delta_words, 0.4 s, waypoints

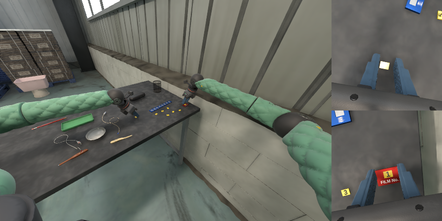R 158 452 773, -24 94 26, 72 0 69, 36. L -207 461 611, 30 87 38, 78 0 -63, 24. Camera 484, 0 57 82, 100 0 0

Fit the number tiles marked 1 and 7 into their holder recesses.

R right 0 L down 8 tipaway 0 close 1
